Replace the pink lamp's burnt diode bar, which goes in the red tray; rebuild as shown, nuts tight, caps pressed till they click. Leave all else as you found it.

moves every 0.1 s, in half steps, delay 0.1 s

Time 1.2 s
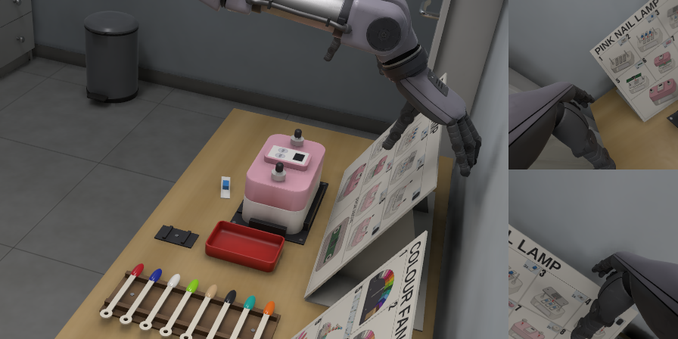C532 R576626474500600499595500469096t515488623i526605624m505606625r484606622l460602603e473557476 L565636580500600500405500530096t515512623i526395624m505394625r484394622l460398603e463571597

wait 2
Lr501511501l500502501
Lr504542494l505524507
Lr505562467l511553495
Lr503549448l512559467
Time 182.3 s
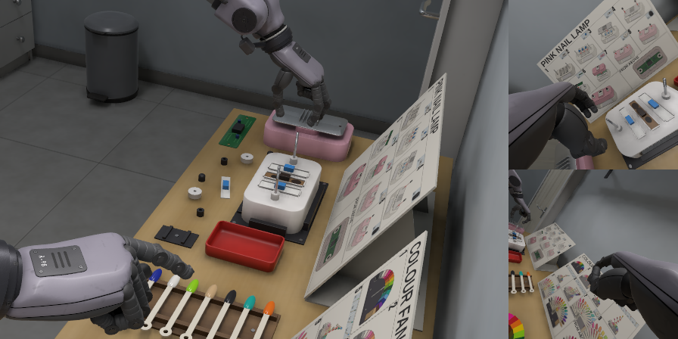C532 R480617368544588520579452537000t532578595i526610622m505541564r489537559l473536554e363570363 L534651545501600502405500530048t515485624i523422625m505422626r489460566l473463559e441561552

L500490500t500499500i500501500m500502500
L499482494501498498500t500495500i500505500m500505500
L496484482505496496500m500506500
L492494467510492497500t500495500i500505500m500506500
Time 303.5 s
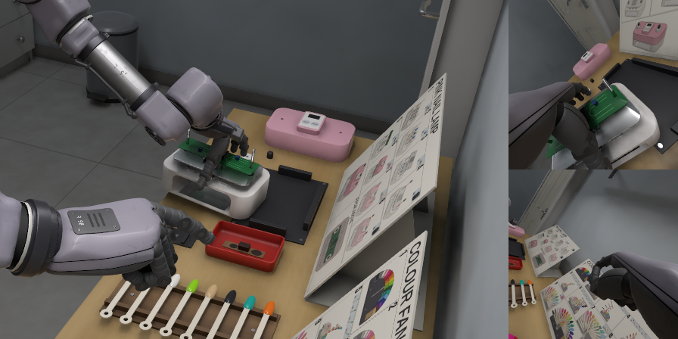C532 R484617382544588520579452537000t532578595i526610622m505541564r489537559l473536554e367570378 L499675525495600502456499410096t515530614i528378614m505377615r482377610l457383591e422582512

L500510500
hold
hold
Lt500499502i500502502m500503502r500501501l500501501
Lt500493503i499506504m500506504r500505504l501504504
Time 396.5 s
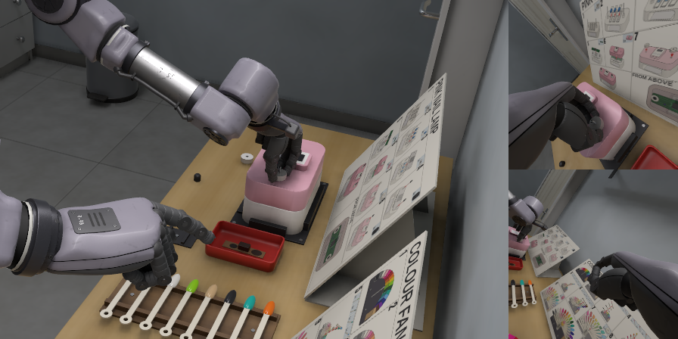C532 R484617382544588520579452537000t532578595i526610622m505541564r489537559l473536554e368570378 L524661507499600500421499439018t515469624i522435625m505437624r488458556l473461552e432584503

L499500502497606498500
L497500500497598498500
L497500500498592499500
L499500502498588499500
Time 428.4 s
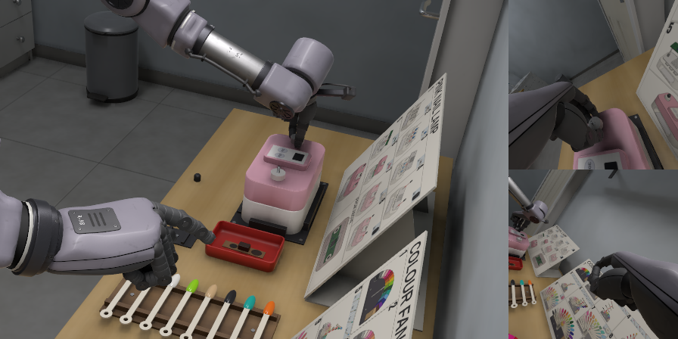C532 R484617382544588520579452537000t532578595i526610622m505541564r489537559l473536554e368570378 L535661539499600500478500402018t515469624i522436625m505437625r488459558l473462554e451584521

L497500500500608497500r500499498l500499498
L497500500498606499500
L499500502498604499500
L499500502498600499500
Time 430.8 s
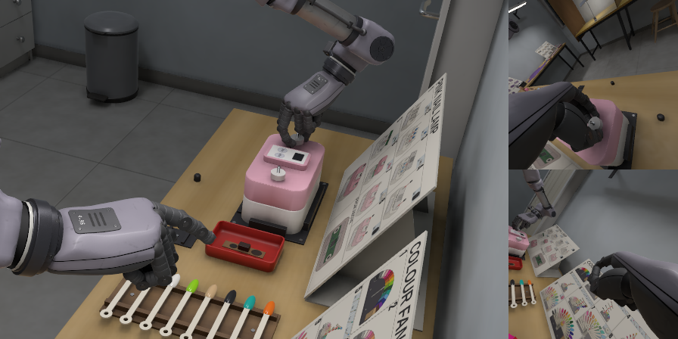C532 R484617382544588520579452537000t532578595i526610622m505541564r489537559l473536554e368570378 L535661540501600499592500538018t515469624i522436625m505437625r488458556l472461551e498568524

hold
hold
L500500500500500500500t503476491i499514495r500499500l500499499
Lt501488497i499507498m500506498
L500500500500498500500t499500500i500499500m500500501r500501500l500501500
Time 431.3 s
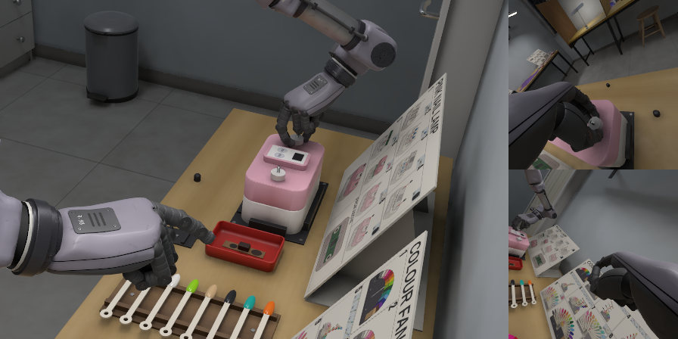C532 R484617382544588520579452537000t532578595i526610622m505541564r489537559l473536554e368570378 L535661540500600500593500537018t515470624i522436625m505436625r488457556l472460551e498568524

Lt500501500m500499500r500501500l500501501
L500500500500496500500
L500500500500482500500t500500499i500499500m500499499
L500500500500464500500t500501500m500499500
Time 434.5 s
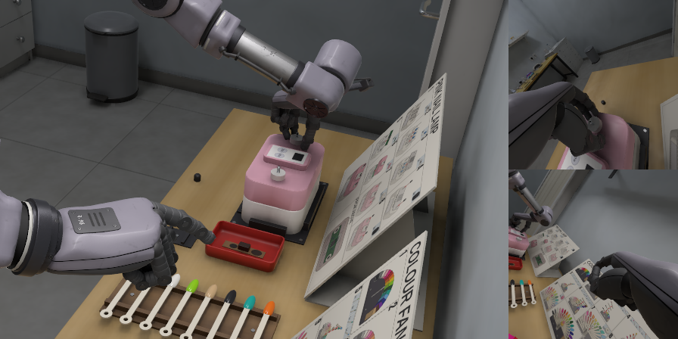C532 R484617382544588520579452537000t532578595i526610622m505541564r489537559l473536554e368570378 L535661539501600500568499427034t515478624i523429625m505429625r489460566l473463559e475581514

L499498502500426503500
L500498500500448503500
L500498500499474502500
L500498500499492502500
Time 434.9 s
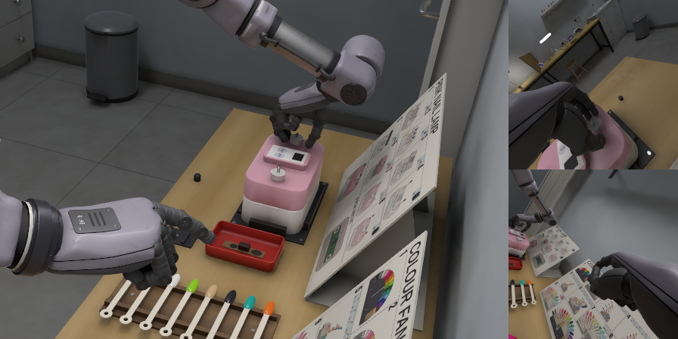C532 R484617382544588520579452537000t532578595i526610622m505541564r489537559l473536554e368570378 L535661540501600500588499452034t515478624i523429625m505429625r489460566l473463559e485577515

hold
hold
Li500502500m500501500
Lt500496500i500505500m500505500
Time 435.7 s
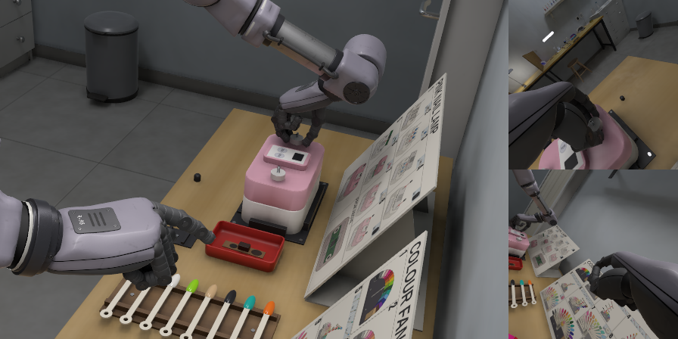C532 R484617382544588520579452537000t532578595i526610622m505541564r489537559l473536554e368570378 L535661540500600500587500451022t515472625i522434626m505434626r489460566l473463559e486577515

L500500500500518500500t501491497i500506498m500505498r500500499
L501500498500536500500t503479492i499510496m500508496r500500497l500500498
L498502499500562500500t503472489i499514495m500512494
L500500500500582500500t502474490m500511495r500500497l500500497
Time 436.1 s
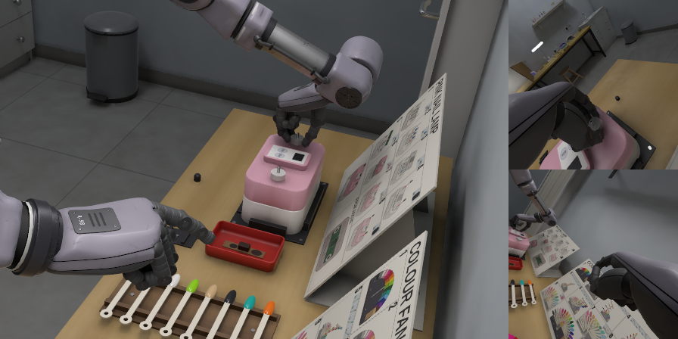C532 R484617382544588520579452537000t532578595i526610622m505541564r489537559l473536554e368570378 L535661539500600500571500429018t516469624i522436625m505437624r489460564l473463557e479580514

L497500500501596498500i499515495m500512495r500500497
L498500499500602497500l500500498
L498500499500606500500r500500497l500500498
L497500500501608498500
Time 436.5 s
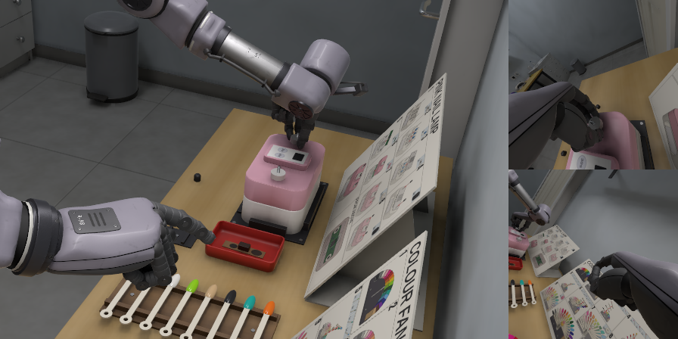C532 R484617382544588520579452537000t532578595i526610622m505541564r489537559l473536554e368570378 L535661539499600500504500400018t515469624i522436625m505437624r489460560l473463555e460584517

L497500500500608497500r500499497l500499498
L497500500498608499500
L497500500498606499500
L497500500500606497500r500499498l500499498
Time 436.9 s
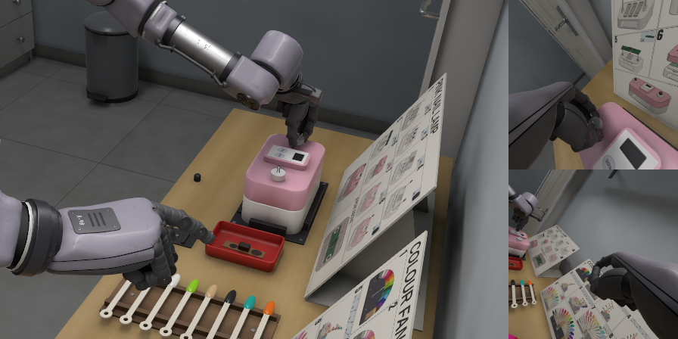C532 R484617382544588520579452537000t532578595i526610622m505541564r489537559l473536554e368569378 L535661539499600500431499427018t515469624i522436625m505437624r488459557l473462553e442583528

L497500500500604497500
L499500502498598499500
L499500502498590499500
L498500503498580499500
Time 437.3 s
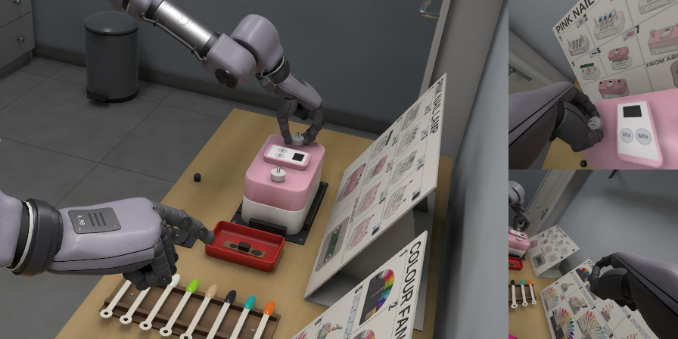C532 R484617382544588520579452537000t532578595i526610622m505541564r489537559l473536554e368569378 L534661539500600501400500499018t515469624i522436625m505437624r488458556l472461551e438577542

L498500503497574500500
L498500503497574500500
L500500503499576502500
L500500503499578502500
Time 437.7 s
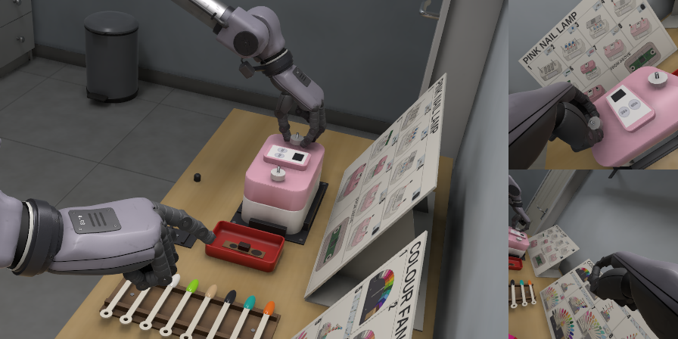C532 R484617382544588520579452537000t532578595i526610622m505541564r489537559l473536554e368570378 L534661539500600501415500552018t515469624i522436625m505437624r488458556l472461551e444571553

L499500502499582502500
L500500503499588502500t501475490r500499500l500499500
L502500501497594500500
L502500501497600500500
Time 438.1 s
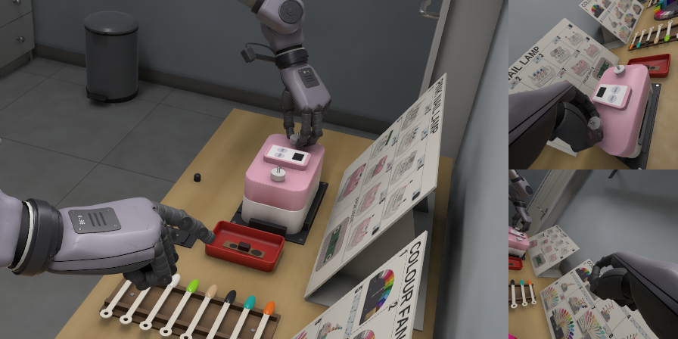C532 R484617382544588520579452537000t532578595i526610622m505541564r489537559l473536554e368570378 L534661540501600501466500594018t515469623i522436625m505436624r488457556l472460551e459568556

L502500501499606502500
L502500501500608503500
L503500500500608503500
L503498500500608503500
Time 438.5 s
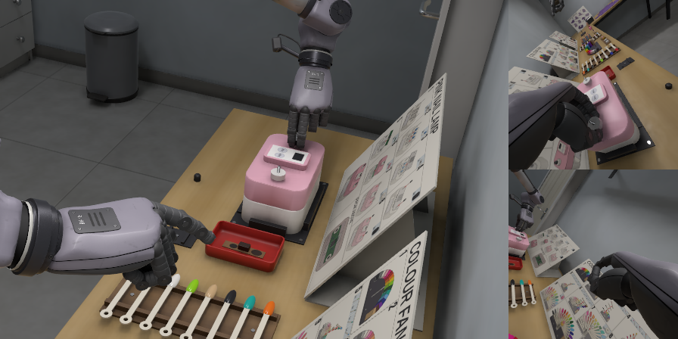C532 R484617382544588520579452537000t532578595i526610622m505541564r489537559l473536554e367570378 L535661540502600500543500590018t514469623i522436625m505436625r488457556l472460551e482570543

L501498498500602503500
L500500497502600504500
L500498497503580502500
L500498497502554501500
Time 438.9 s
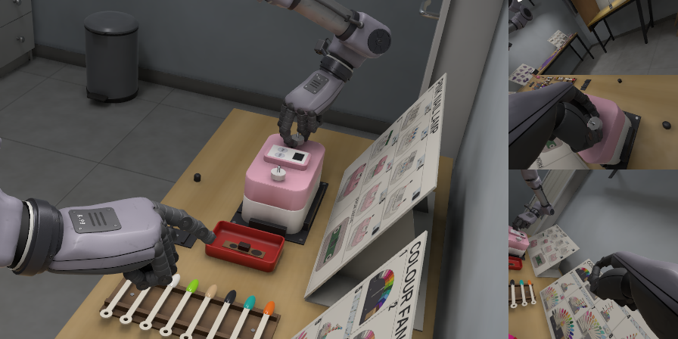C532 R485617382544588520579452537000t532578595i526610622m505541564r489537559l473536554e368570378 L535661540501600499587500550018t514469623i522436625m505436625r488457556l472460551e497568527

L498500499502532501500
hold
L500498500502502501500
hold
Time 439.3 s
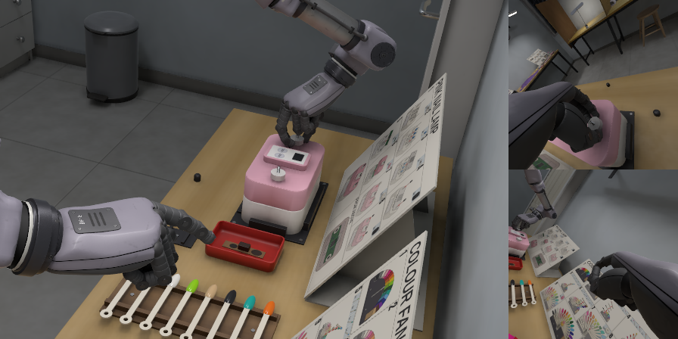C532 R484617382544588520579452537000t532578595i526610622m505541564r489537559l473536554e368570378 L535661540500600500593500537018t514469624i522436625m505436625r488457556l472460551e498568524

hold
Lt502477492i499513496m500511496
Lt501489497i500506498m500505498
Lt500501500i500499500m500500499
L500500500500496500500m500499500
L502500501500482500500
L502500501500464500500t500500499i500499500m500499500
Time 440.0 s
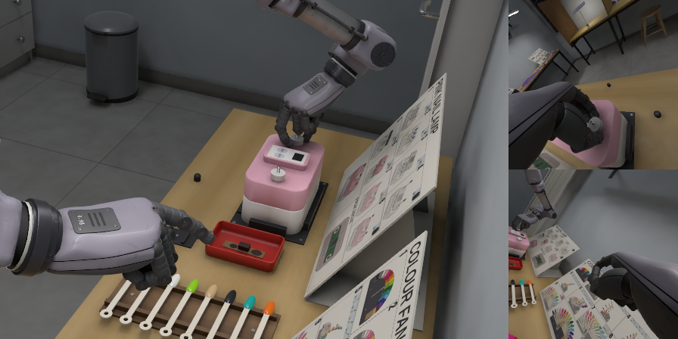C532 R484617382544588520579452537000t532578595i526610622m505541564r489537559l473536554e368570378 L535661540500600500591500542022t514472624i522434625m505435625r488457556l472460551e498567524

L500500500500438500500t500501500i500498500m500498500
L499500502500416500500t500506500i501495500m500495500r500501502l500501501
L498500503498404499500t501507501i500495500m500495500r500501505l500501504
L497500500498398499500t501504501i500497500r500501505l500501504
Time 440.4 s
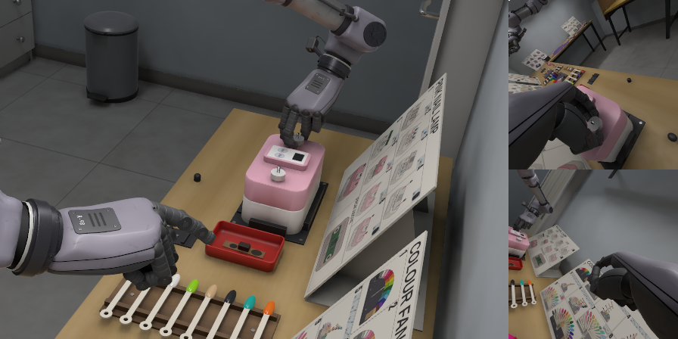C532 R484617382544588520579452537000t532578595i526610622m505541564r489537559l473536554e368569378 L535661540500600501553499585032t514477624i523429625m505430625r488458558l473461553e488569537

L496500499498394499500r500501505l500501505
L497500498498392499500r500501505l500501504
L498500499497392498500r500501504l500501503
L498500499497396498500r500501503l500501502
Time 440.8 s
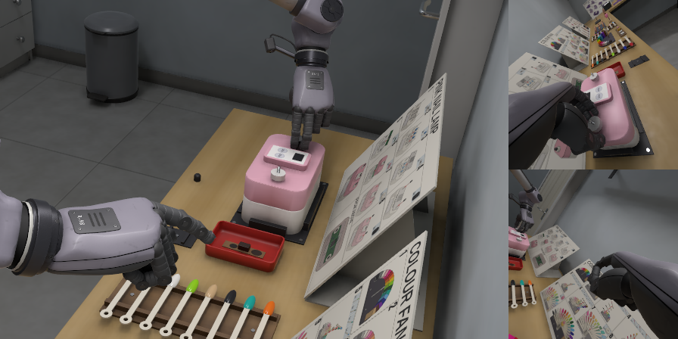C532 R484617382544588520579452537000t532578595i526610622m505541564r489537559l473536554e368569378 L535661540499600501476499597034t515478625i523429625m505429625r489459565l473462558e466569553

L497500498500400497500
L497500498500406497500l500500501
L500500497500416497500
L501500498500422497500
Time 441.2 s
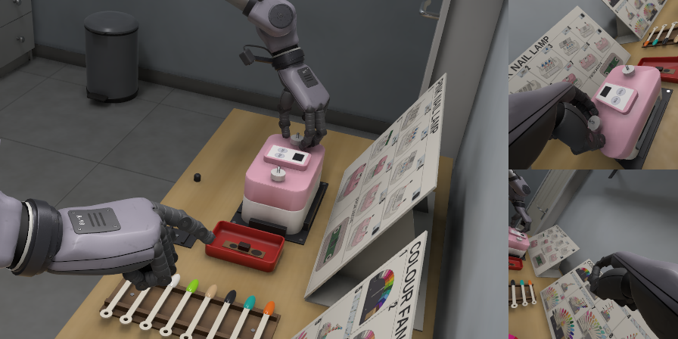C532 R484617382544588520579452537000t532578595i526610622m505541564r489537559l473536554e368570378 L534661540498600500419498559034t515478625i523429625m505429625r489460566l473463560e448569556

L500500497501424496500
L500500497502426497500
L501500496501426498500
L502500497501424498500
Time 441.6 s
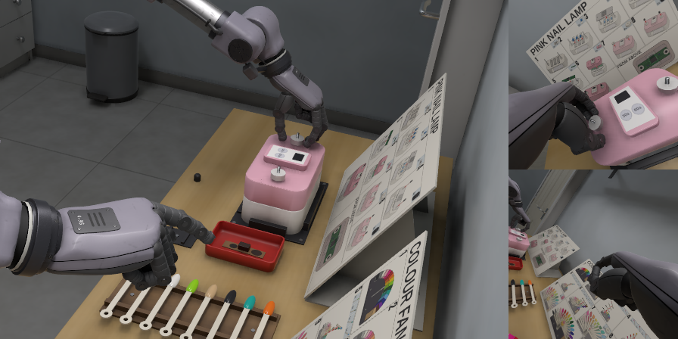C532 R484617382544588520579452537000t532578595i526610622m505541564r489537559l473536554e368570378 L534661540499600499400499507034t515478625i523429625m505429625r489460566l473462560e439575546

L502500497501414498500
L501502496503404500500
L502500497503398500500
L503500500503396500500
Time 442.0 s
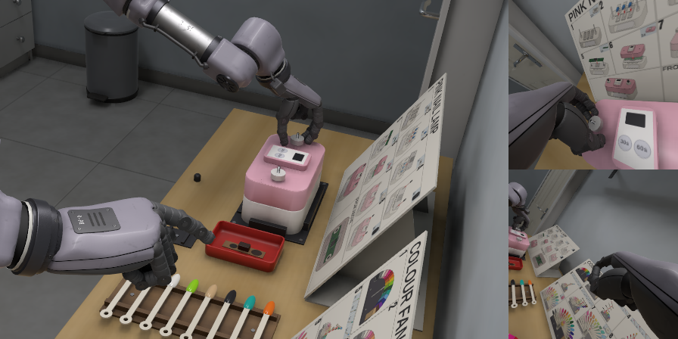C532 R484617382544588520579452537000t532578595i526610622m505541564r489537559l473536554e368570378 L534661539499600498419498442034t515478625i523429625m505429625r489460566l473462560e439581533

L503500500503392500500
L503498500504392501500
L503498500503394502500
L503498500502392501500
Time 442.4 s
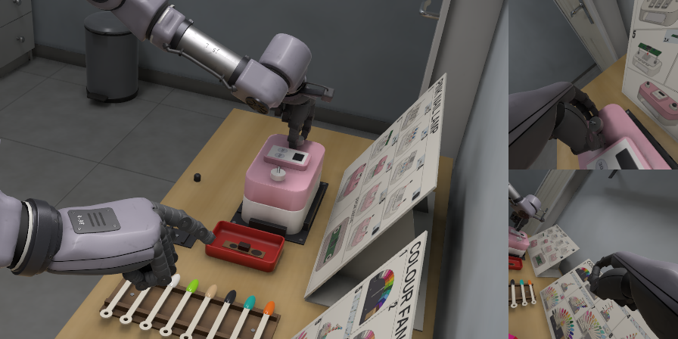C532 R484617382544588520579452537000t532578595i526610622m505541564r489537559l473536554e367570378 L535661539501600499486499401034t515478625i523429625m505429625r489460566l473462560e454585519

L501500498500394503500
L500500500502394504500
L502498501502398504500
L500498500500406503500
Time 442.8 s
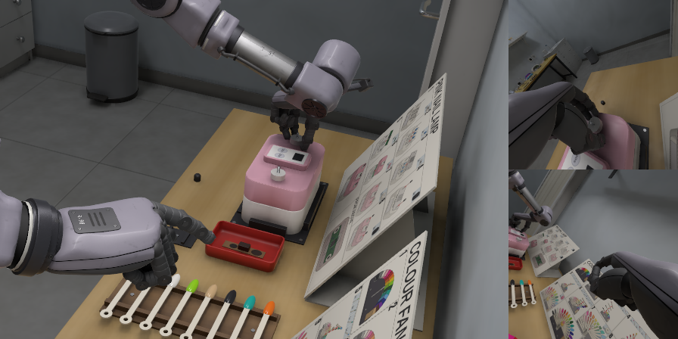C532 R484617382544588520579452537000t532578595i526610622m505541564r489537559l473536554e368570378 L535661539501600500566499425034t515478625i523429625m505429625r489460566l473462560e475581514

L500498500500424503500
L500498500500446503500
L498498499499470502500
hold
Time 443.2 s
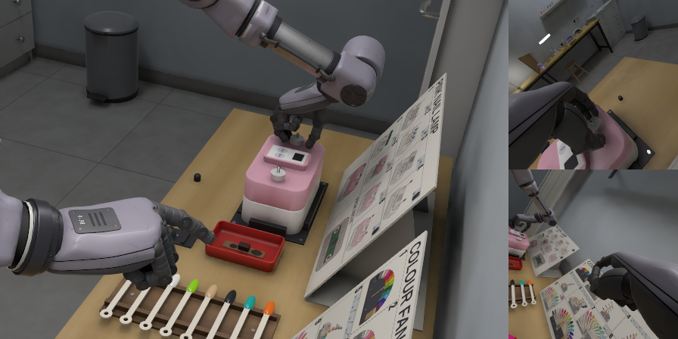C532 R484617382544588520579452537000t532578595i526610622m505541564r489537559l473536554e368570378 L535661539501600500588500452034t515478625i523429625m505429625r489460566l473462560e485577515

L499500502499498502500
hold
hold
Lt500498500i500501500
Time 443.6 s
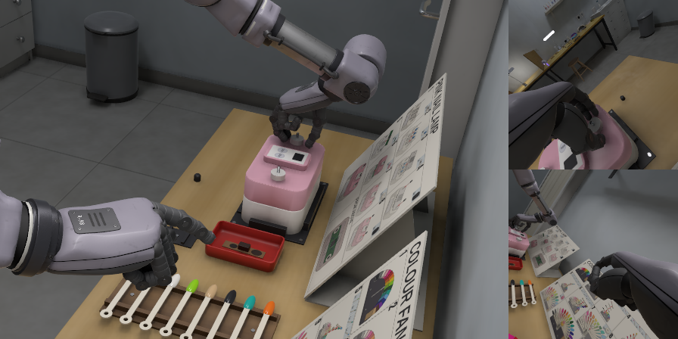C532 R484617382544588520579452537000t532578595i526610622m505541564r489537559l473536554e368570378 L535661540500600500588500452033t515477625i523429625m505429625r489460566l473462560e486577515

L500500500500502500500t500495500i500504500m500504500
Lt500494500i500505500m500507500
L501500498500502500500t500495500i500505500
Lt500495500i500505500m500504500
L500500500500504500500t500499500i500501500m500499500
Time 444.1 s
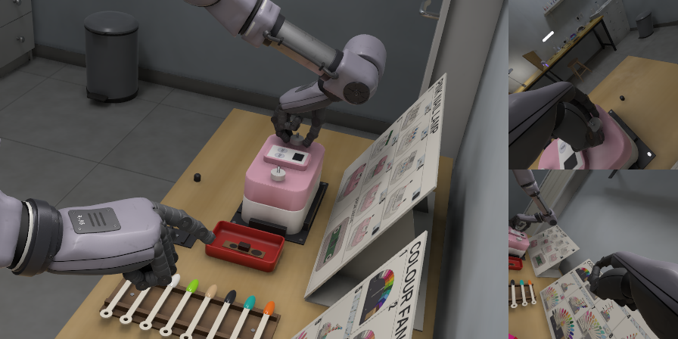C532 R484617382544588520579452537000t532578595i526610622m505541564r489537559l473536554e368570378 L535661539500600500587500451023t515472625i522434625m505434625r489460566l473462560e486577515

L500500500500518500500t501489497i500505498m500505498r500500499l500500499
L498500499500536500500t502479493i499510497m500510496r500500497l500500497
L498502499500562500500
L500502500500584500500i499510497r500500497l500500497
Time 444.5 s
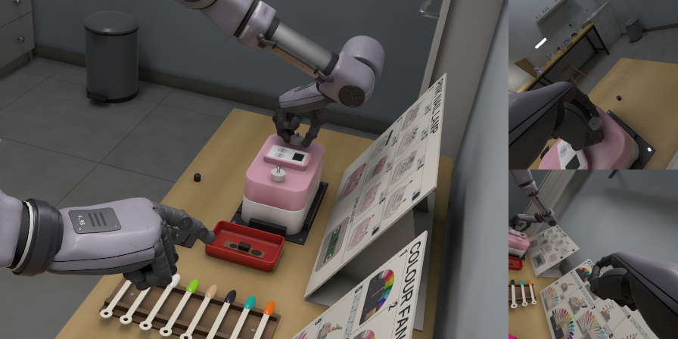C532 R484617382544588520579452537000t532578595i526610622m505541564r489537559l473536554e368570378 L535661539500600500571500429019t516469624i522435625m505436625r489460563l473462557e479580514

L498500499501596498500t501479492i499511496m500510496r500500497l500500498
L498500499500604497500t502476491i499513496m500511495l500500498
L497500500501606498500t502475490m500512495r500500497l500500498
L497500500501608498500l500499498
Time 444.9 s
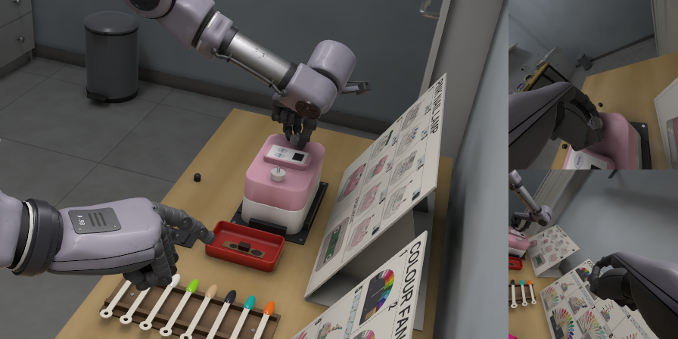C532 R484617382544588520579452537000t532578595i526610622m505541564r489537559l473536554e368570378 L535661539500600500505500400018t516469624i522435625m505436624r489460560l473462554e460584517

L497500500498610499500r500499497l500499498
L499500502498608499500
L499500502500606497500i499514495r500499498l500499498
L499500502500606497500
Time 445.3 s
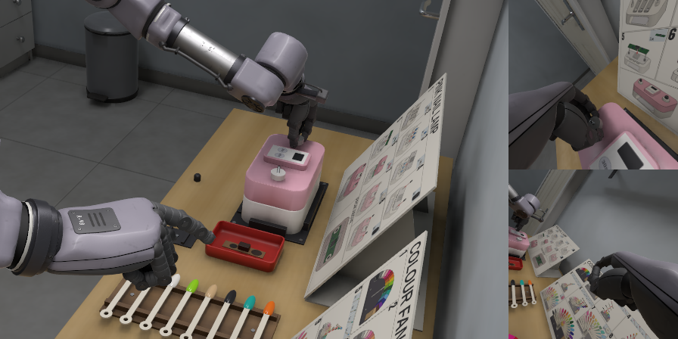C532 R484617382544588520579452537000t532578595i526610622m505541564r489537559l473536554e368569378 L535661539499600500438499421018t516469624i522435625m505436624r488459557l473461553e442583528

L499500502498602499500
L499500502498596499500t501476490i499513496r500499499l500499499
L499500502498590499500
L499500502498580499500
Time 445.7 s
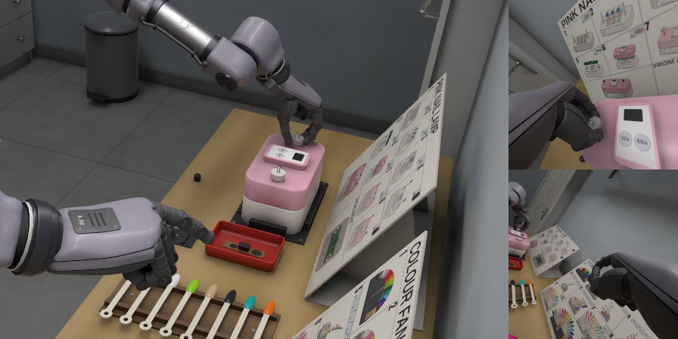C532 R484617382544588520579452537000t532578595i526610622m505541564r489537559l473536554e368569378 L534661539499600501401500485018t515469624i522435625m505436624r488458556l472460551e438577542

L499500502497574500500
L500500503497572500500
L500500503497572500500
L499500502499574502500
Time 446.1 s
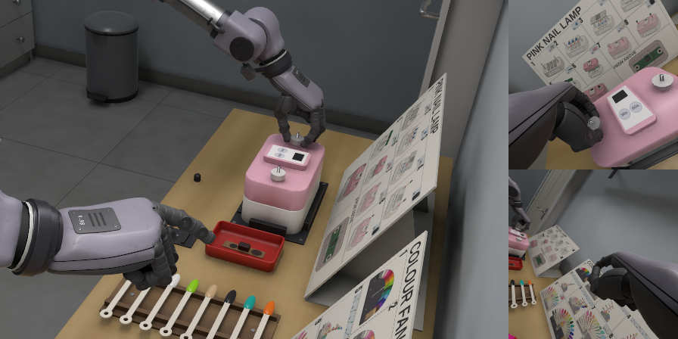C532 R484617382544588520579452537000t532578595i526610622m505541564r489537559l473536554e368570378 L534662539500600501411500545018t515469623i522435625m505436624r488458556l472460551e444571553

L499500502499580502500
L502500501499586502500
L502500501499594502500
L502500501498600503500
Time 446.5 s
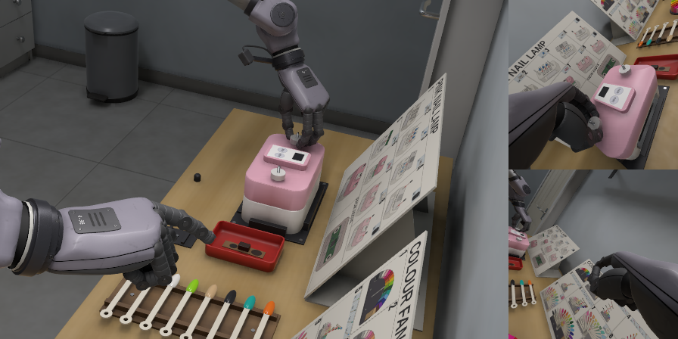C532 R484617382544588520579452537000t532578595i526610622m505541564r489537559l473536554e368570378 L534662540501600501455499589018t515469623i522436625m505436624r488458556l472460551e459568556

L502500501498606503500
L503500500499606502500
L501500498500608503500
L501500498500606503500
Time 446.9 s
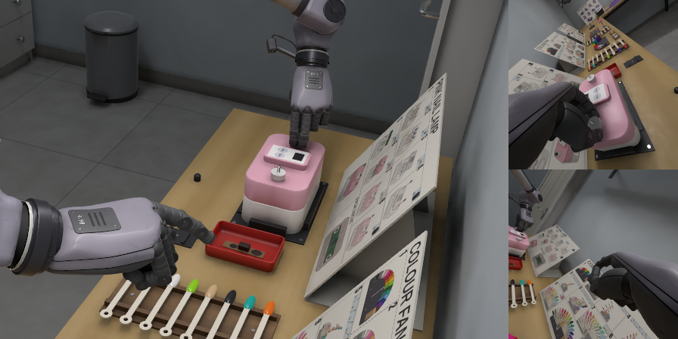C532 R484617382544588520579452537000t532578595i526610622m505541564r489537559l473536554e367570378 L535662540502600500522500597018t515469623i522436625m505436624r488458556l472460551e481570543

L500500497500604503500
L500500497502598501500
L500498497503582502500
L500498497503558502500
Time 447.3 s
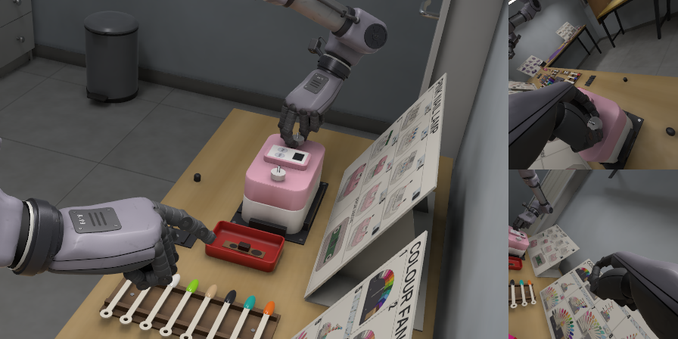C532 R484617382544588520579452537000t532578595i526610622m505541564r489537559l473536554e368570378 L535661540501600499583500556018t515469623i522436625m505436624r488458556l472460551e497568527

L500500497502534501500
L500500500502514501500
hold
hold
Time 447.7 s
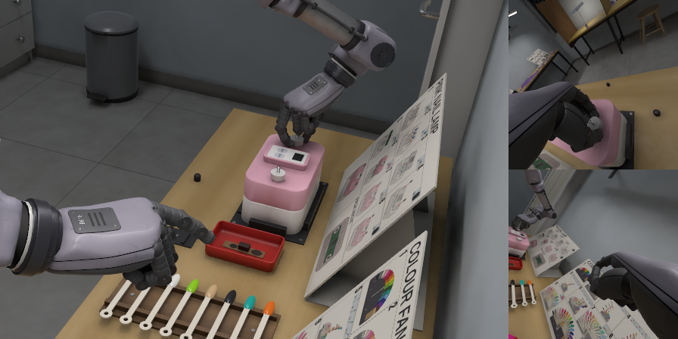C532 R484617382544588520579452537000t532578595i526610622m505541564r489537559l473536554e368570378 L535661540500600500593500537018t515469623i522436625m505436624r488458556l472460551e499567523

Lt502477492r500499500
Lt501489497i500506498m500506498
Lt500500499i500499500m500500501r500501500
L500500500500498500500t500500499m500499500r500501500
L500500500500496500500t499500500
L502500501500482500500t499500500i500499500m500499499
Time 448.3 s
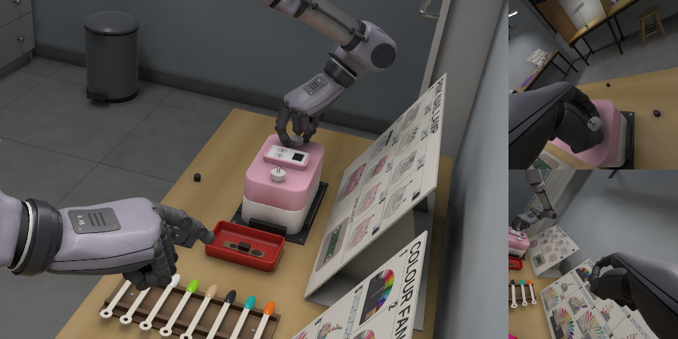C532 R484617382544588520579452537000t532578595i526610622m505541564r489537559l473536554e368570378 L535661540500600500592500538022t515472623i522434625m505435625r488458556l472460551e499567523

L500500500500464500500t500501500i500498500m500498500
L500500500500438500500t500505500i501495500m500495500r500500501l500500501
L499500502500418500500i501495500m500494500r500501505l500501504
L498500503498402499500m500497500r500502507l500501504
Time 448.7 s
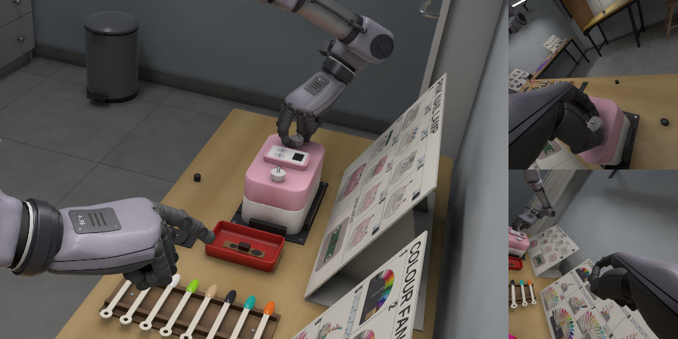C532 R484617382544588520579452537000t532578595i526610622m505541564r489537559l473536554e368569378 L535662540500600501574500567029t514475624i523431625m505431625r488458556l472460551e493568532

L497500500498398499500t501502501r500502506l500501505
L497500498498392499500i500501500m500499501r500501505l500501504
L497500498498392499500l500501504
L496500499497392498500r500500502
